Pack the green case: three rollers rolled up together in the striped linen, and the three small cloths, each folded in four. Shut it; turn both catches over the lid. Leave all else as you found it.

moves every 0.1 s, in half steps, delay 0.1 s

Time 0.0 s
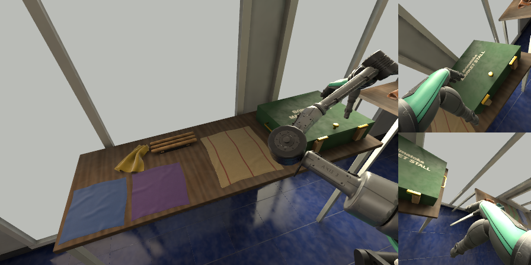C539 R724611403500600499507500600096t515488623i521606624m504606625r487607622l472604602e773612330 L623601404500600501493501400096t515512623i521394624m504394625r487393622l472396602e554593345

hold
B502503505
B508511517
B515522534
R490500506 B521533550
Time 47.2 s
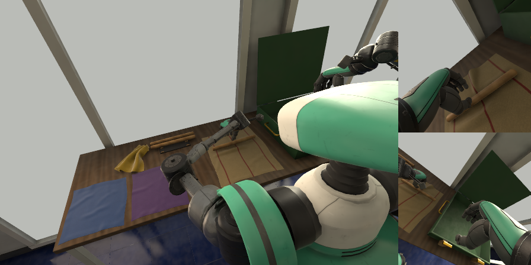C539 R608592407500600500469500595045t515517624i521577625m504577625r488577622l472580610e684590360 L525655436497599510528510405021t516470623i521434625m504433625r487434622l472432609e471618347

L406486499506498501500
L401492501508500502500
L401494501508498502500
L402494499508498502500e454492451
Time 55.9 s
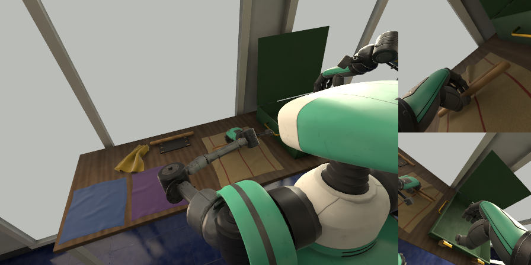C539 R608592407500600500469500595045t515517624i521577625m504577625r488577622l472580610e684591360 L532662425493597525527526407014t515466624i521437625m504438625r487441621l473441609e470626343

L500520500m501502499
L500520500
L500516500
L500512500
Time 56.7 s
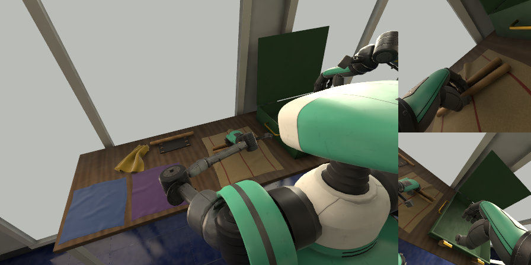C539 R608592407500600500469500595045t515517624i521577625m504577625r488577622l472580610e684591360 L532667426493597525527526407013t515466624i521438625m505438625r487441621l473441609e471628343

hold
Lt501489497r500501500
Lt500496498i500502499m500500499r500497500l500496500
Lt500504500i500497500m499497500r500495500l500492500
Lt500507500i500496500m499496500r500495500l500492500
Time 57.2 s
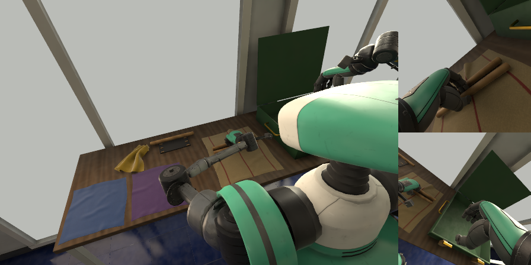C539 R608592407500600500469500595045t515517624i521577625m504577625r488577622l472580610e684591360 L532667426493597525527526407015t515467624i521436625m504437625r487438621l472437609e471628343

Lt500508501m500496500r500494500l500494500
Lt500505501i500498500
Lt500501500
Lt500501500
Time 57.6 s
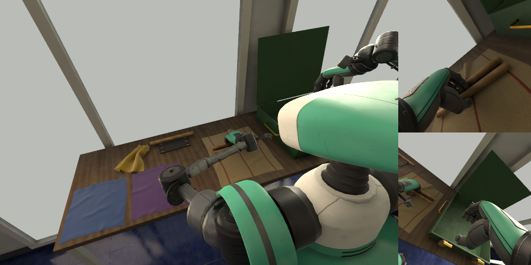C539 R608592407500600500469500595045t515517624i521577625m504577625r488577622l472580610e684591360 L532667425493597525527526407025t515473624i521433625m504433625r487432621l472431609e471628342

hold
hold
hold
L501480498
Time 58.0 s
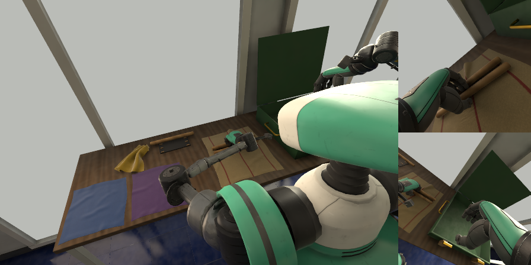C539 R608592407500600500469500595045t515517624i521577625m504577625r488577622l472580610e684591360 L532667425493597525527526407025t515473624i521433625m504433625r487432621l472431609e471628342

L498460499
L488436500e488468505
L475428504e481462501
L446442513e469468487
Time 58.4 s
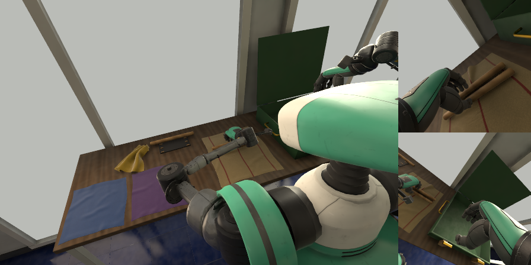C539 R608592407500600500469500595045t515517624i521577625m504577625r488577622l472580610e684591360 L530656426493597525527526407026t515474624i521433625m504433625r487432621l472431609e468623343

L423470518498498499500e461480471
L408490523e459486463
L406494522e462486462
L406498522
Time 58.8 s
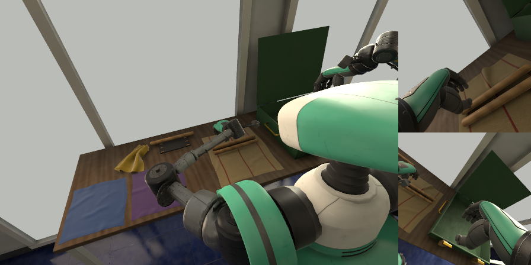C539 R608592407500600500469500595045t515517624i521577625m504577625r488577622l472580610e684591360 L513652430493597524528525407026t515474624i521433625m504433625r487432621l472431609e461619337

L406496522500498500500
L406496522
L406496522500498500500
L406496522
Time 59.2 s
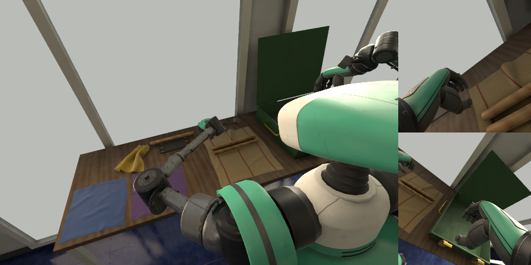C539 R608592407500600500469500595045t515517624i521577625m504577625r488577622l472580610e684591360 L497652434493597524528525407026t515474624i521433625m504433625r487432621l472431609e456618332

L406496522500498500500
L406496522e487484483
L406496522500498500500
L406498522
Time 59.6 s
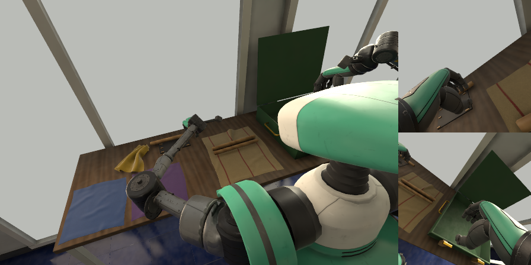C539 R608592407500600500469500595045t515517624i521577625m504577625r488577622l472580610e684590360 L476651439492597523529524408026t515474624i521433625m504433625r487432621l472431609e453615326

L407506521498498499500
L409512522
L411520523498500499500
L419524521497500501500
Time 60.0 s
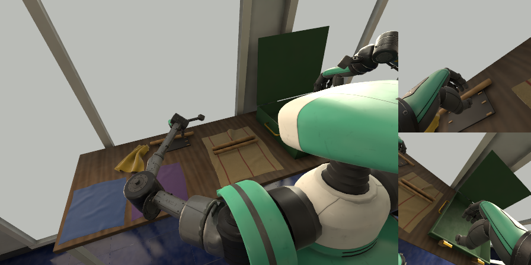C539 R608592407500600500469500595045t515517624i521577625m504577625r488577622l472580610e684590360 L457653444493597522530523407026t515474624i521433625m504433625r487432621l472431609e453615326

L431522516497500501500
L447516511
L463512509498500499500
L481506505
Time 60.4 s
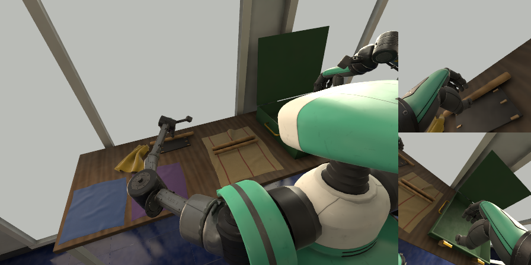C539 R608592407500600500469500595045t515517624i521577625m504577625r488577622l472580610e684590360 L446657446494598520530521407026t515474624i521433625m504433625r487432621l472431609e454616329

hold
hold
hold
hold
L498512499
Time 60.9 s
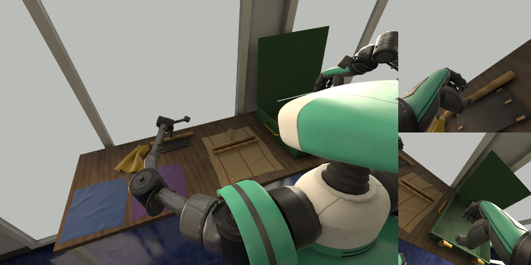C539 R608592407500600500469500595045t515517624i521577625m504577625r488577622l472580610e684590360 L445657447494598519530520407026t515474624i521433625m504433625r487432621l472431609e454616329

L499526502
L499534502e502506504
L501532503
L499526502
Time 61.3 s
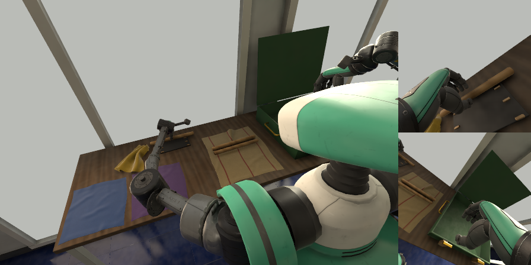C539 R608593407500600500469500595045t515517624i521577625m504577625r488577622l472580610e684591360 L445663447494598519530520407026t515474624i521433625m504433625r487432621l472431609e455617330

L500522500
hold
L501504498
hold
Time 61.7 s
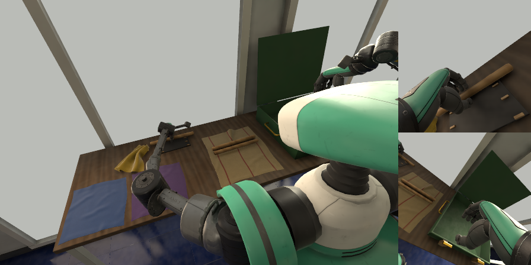C539 R608592407500600500469500595045t515517624i521577625m504577625r488577622l472580610e684591360 L445665447494598520530521407025t515473624i521433625m504433625r487432621l472431609e455618330

hold
Lt500497500i500504500m500504500r500505500l500505500
hold
Li500505500m500504500r500505500l500505500
Lt500497500i500505500m500504500r500505500l500505500
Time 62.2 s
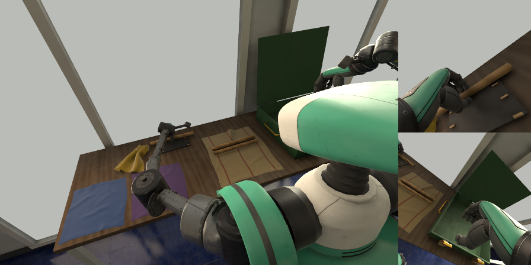C539 R608592407500600500469500595045t515517624i521577625m504577625r488577622l472580610e684591360 L445666447494598519530520407019t515470624i521436625m504436625r487437621l472435609e455618330

Li500505500m500504500r500505500l500505500
Lt500502501i500499500m500502501r500505500l500505500
Lt501496499i500502499m500500499r500501500l500502500
Lt501490497i500505498m500501499r501502499
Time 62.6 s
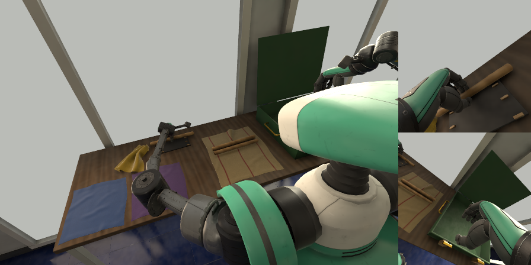C539 R608592407500600500469500595045t515517624i521577625m504577625r488577622l472580610e684591360 L445665447494598520530521407017t515471624i521438626m504439626r487441622l472441609e455618330

Lt501486496i500508498m500502499
Lm500503499
Li499508498m500504499l500501500
hold
Lm500503499
Lt501487496
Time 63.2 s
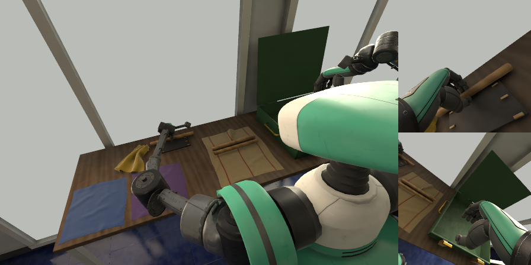C539 R608592407500600500469500595045t515517624i521577625m504577625r488577622l472580610e684591360 L445666447494598520530521407015t515469624i521439626m504439625r488440622l472442609e455618330

hold
L500500500
L500486500
L501468498
L509442496
L523432492
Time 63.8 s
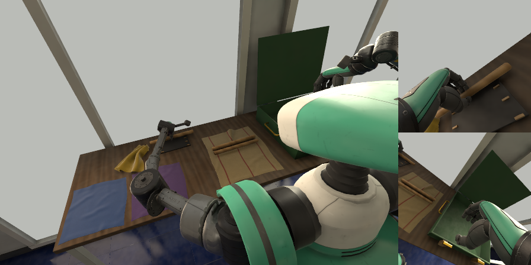C539 R608593407500600500469500595045t515517624i521577625m504577625r488577622l472580610e684591360 L445662447494598519530520407015t515469624i521439626m504439625r488441622l472442609e455617330

L546442487502500501500
L566464482
L580482481502502501500
L581486479e493496492
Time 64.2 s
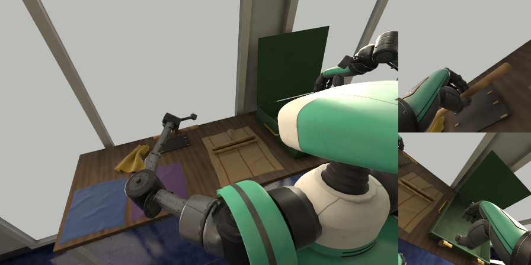C539 R608592407500600500469500595045t515517624i521577625m504577625r488577622l472580610e684591360 L457652444493598521530522407015t515469624i521439626m504439625r488441622l472442609e452615327

L582492478e495496493
L581494475501502498500e498500496
L582500473e500504496
L580504470500502500500
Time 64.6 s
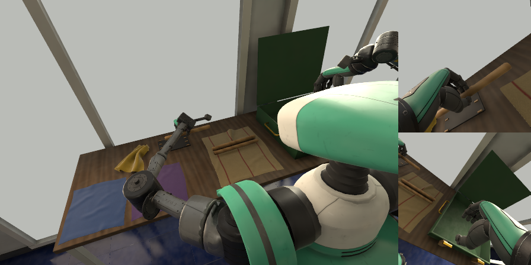C539 R608592407500600500469500595045t515517624i521577625m504577625r488577622l472580610e683591360 L471650440493597522529523407015t515469624i521439626m504439625r488441622l472442609e452614326

L580504470502502501500
L580504470
L581504471
L581506471500502500500
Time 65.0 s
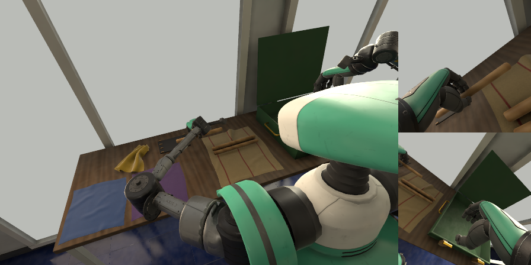C539 R608592407500600500469500595045t515517624i521577625m504577625r488577622l472580610e684591360 L489652433493597523528524407015t515469624i521439626m504439625r488441622l472442609e453617326

L580504470
L579504471e512508519
L580504470e517506523
L580504470500502500500e519508527
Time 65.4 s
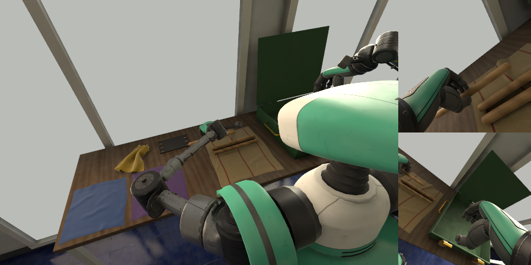C539 R608592407500600500469500595045t515517624i521577625m504577625r488577622l472580610e684591360 L505653427493597524527525407015t515469624i521439626m504439625r488441622l472442609e456619330

L580502470502502501500e524510527
L579506471e528514532
L579508474e532514532
L577518475e534518533
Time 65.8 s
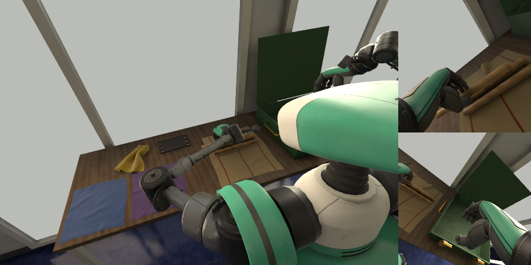C539 R608592407500600500469500595045t515517624i521577625m504577625r488577622l472580610e684591360 L519654422493597525526526407015t515469624i521439626m504439625r488441622l472442609e459620334

L568526481t499488496
L556536486
L539530492
L526522494500502500500
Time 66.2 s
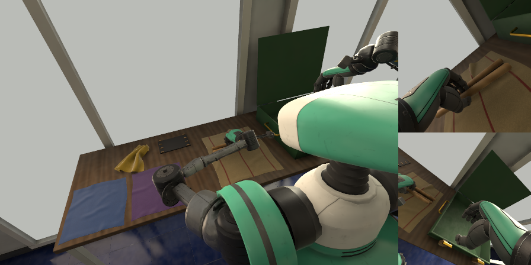C539 R608592407500600500469500595045t515517624i521577625m504577625r488577622l472580610e684591360 L533660418493597524526526407015t515469624i521439626m504439625r488441622l472442609e468626341

L513510498
L505502499
hold
hold
hold
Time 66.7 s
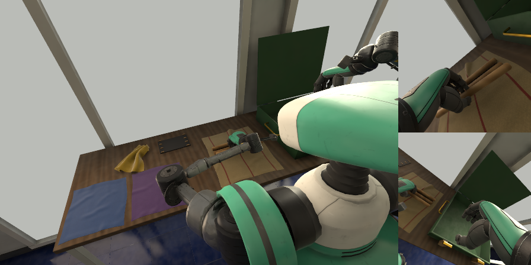C539 R608592407500600500469500595045t515517624i521577625m504577625r488577622l472580610e684591360 L535662418493597524526525407015t515469624i521439626m504439625r488441622l472442609e469626342

L500502500
L500508500
L500512500
L500516500500498500500
L499516502
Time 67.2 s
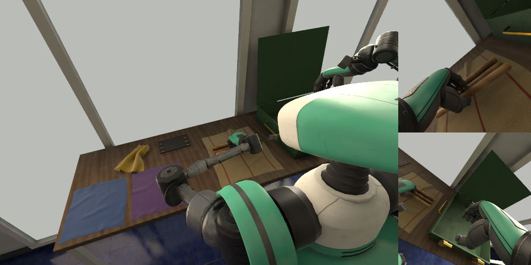C539 R608592407500600500469500595045t515517624i521577625m504577625r488577622l472580610e684591360 L535663418493597525526526407015t515469624i521439626m504439625r488441622l472442609e469627341

L499518502
L498512503
L499508506
L498502508
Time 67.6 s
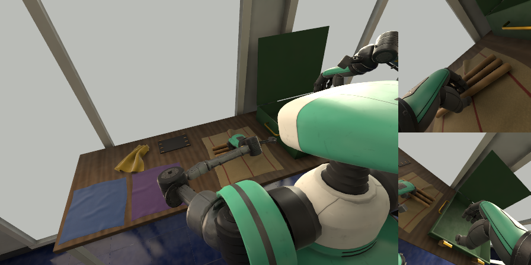C539 R608592407500600500469500595045t515517624i521577625m504577625r488577622l472580610e684591360 L534666418493597524527525407015t515469624i521439626m504439625r488441622l472442609e469629341

L498502508
hold
hold
hold
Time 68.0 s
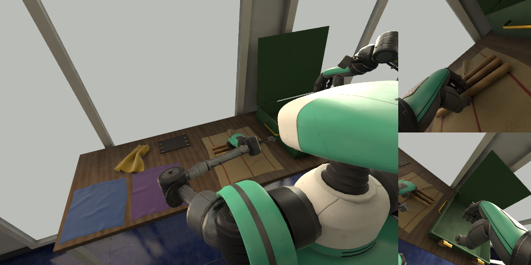C539 R608592407500600500469500595045t515517624i521577625m504577625r488577622l472580610e684591360 L534667420493597524527525407015t515469624i521439626m504439625r488441622l472442609e470629341

Lt500491498i500506498r500501500
Lt500497499i500502499m500501499
Lt500501500i500499500m500499500r500499500l500499500
Lt500501500i500498500m500498500l500498500
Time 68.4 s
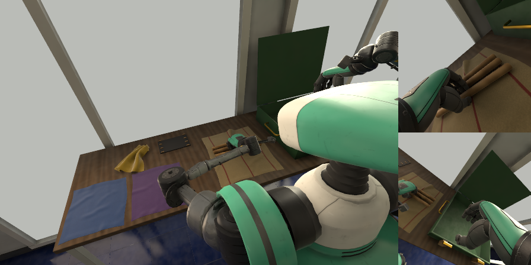C539 R608592407500600500469500595045t515517624i521577625m504577625r488577622l472580610e684591360 L534667420493597524527525407016t515470624i521439625m504439625r488440622l472442609e470629341

Lt500501500i500498500m500498500r500498500l500497500
Lt500502500i500498500m500497500r500497500l500497500
Li500498500
Li500497500m500497500r500495500l500496500
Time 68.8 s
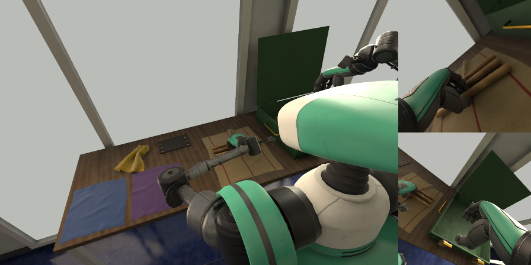C539 R608592407500600500469500595045t515517624i521577625m504577625r488577622l472580610e684591360 L534667420493597524527525407020t515471624i521436626m504436625r488438622l472439609e470629341

Lt500499500l500496500
Lt500499500
hold
hold
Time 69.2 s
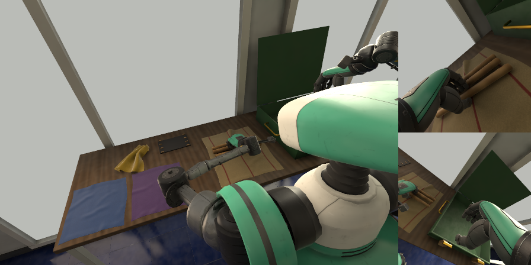C539 R608592407500600500469500595045t515517624i521577625m504577625r488577622l472580610e684591360 L534667420493597524527526407023t515472624i521433626m504434625r488433622l472435609e470629341

Ll500499500
hold
L500494500
L501484498t500501500l500497500
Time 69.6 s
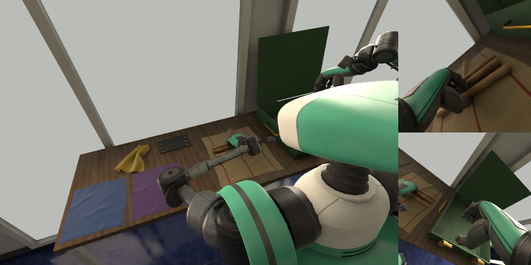C539 R608592407500600500469500595045t515517624i521577625m504577625r488577622l472580610e684591360 L534667420493597524527525407023t515471624i521433626m504433625r488433622l472434609e470629341

L498468496e494482503
L490454497e487474502
L479448500498502499500
L467450504496506500500
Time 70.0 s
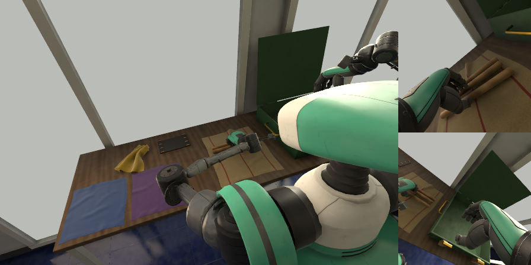C539 R608592407500600500469500595045t515517624i521577625m504577625r488577622l472580610e684591360 L533660419493597525526526407024t515472624i521433626m504433625r488433622l472431609e468625341

L457454507494508499500
L451458509492508498500
L451462509492508498500
L454464508494508499500
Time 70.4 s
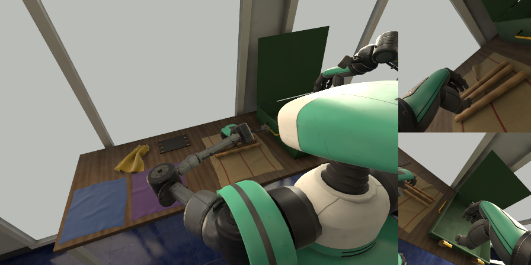C539 R608592407500600500469500595045t515517624i521577625m504577625r488577622l472580610e684591360 L526652420495598521522522405024t515472624i521433626m504433625r488433622l472431609e463621338

L462470506497508498500
L473478503497506498500
L483484502
L492492502
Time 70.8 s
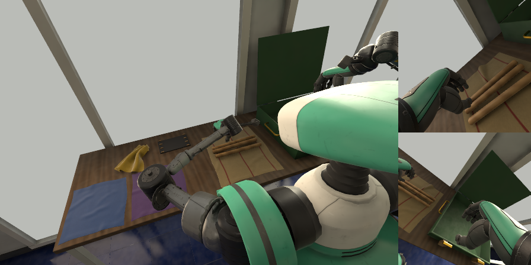C539 R608592407500600500469500595045t515517624i521577625m504577625r488577622l472580610e684591360 L518646421497598518517518403024t515472624i521433626m504433625r488433622l472431609e458617334

hold
hold
hold
R486506508500498500500t500502500i500499500m500498500r500498500 L498500503497500501500t500503501i500498500m500498501r500498500l501498500
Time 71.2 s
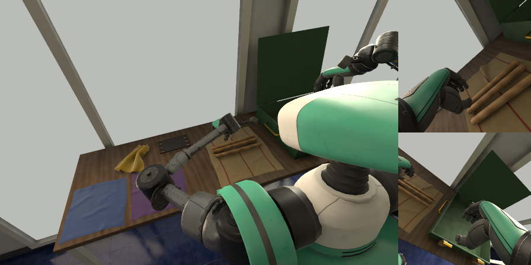C539 R608592407500600500469500595045t515517624i521577625m504577625r488577622l472580610e684591360 L517645422497598518517518403024t515472624i521433626m504433625r488433622l472431609e458617334

R470514520502496501500t500505500i500496500m500495500r500494500l500497500 L494502510497502501500t500505501i500496500m500496501r500495500l501495500
R451526534502494501500m500495500 L487504518497502501500t500504500m500496500l500496500
R438532540502494501500t500504500i500496500m500496500l500496500 L485508522497504498500e499494502
R430536545502492501500t500503500i500499500m500499500l501496500 L484508523497504498500
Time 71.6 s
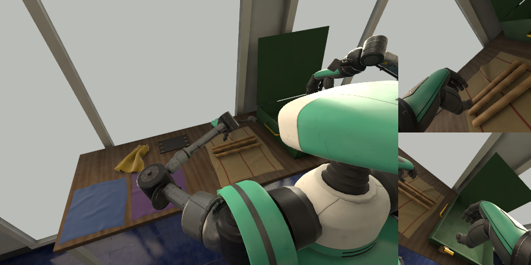C539 R601596411500600501466500594036t516521624i521573625m504572625r488572622l472577610e681590364 L516646424497599516516516403032t515477625i521430626m504430625r488429622l473427609e458617335

R429536547503492502500t500509498i499496499m500498499 L483508525496504500500
R429536547503492502500t500501500i499500500m500499500 L483506525496504500500
R430536545503492502500t500505499i500497500m500498500 L486506524
R430536545503492502500t499496501i500500501m500501500 L486506524498504499500
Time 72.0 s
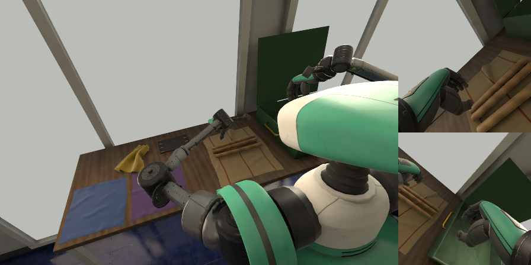C539 R587603421500600502461498592029t516526624i521571625m504570625r488571622l473573610e674589373 L513648429498599512513513402033t515477624i521429626m504429625r488428622l472427609e459616336

R430536545503492502500m500501500e458496541 L486508524496504500500
R430538545503492502500i500501500 L483508525496504500500
R432538546503492502500 L484506523496504500500
R435544548503492502500t500499500 L484508523
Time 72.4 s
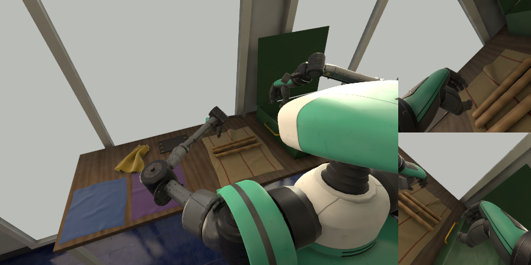C539 R573611430499600503456497590032t515524624i521570625m504571625r488571622l473573610e665588382 L510649434499600510511510401033t515477624i521429626m504429625r488428622l472427609e460616338

R442548550502492501500 L485508526498502499500
R450556552502494501500 L485510526497504498500
R454560552500494500500 L486508524496504500500
R459562552500494500500 L487510523496504500500
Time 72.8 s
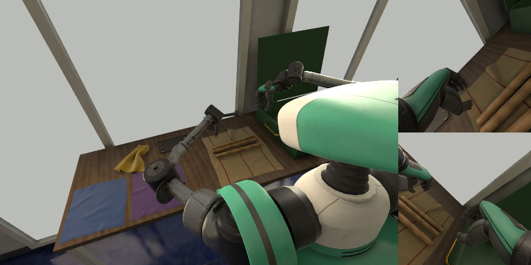C539 R561623441499600503451497587033t515523624i521571625m504571625r488571622l473573610e653592390 L506651440500600506508506401033t515477624i521429626m504429625r488428622l472427609e463616340

R460564551498494499500 L485512522496502500500
R461566552498496499500 L486516520496502500500
R461566552498496499500 L489518519496502500500
R465568549498496499500 L491522516496502500500
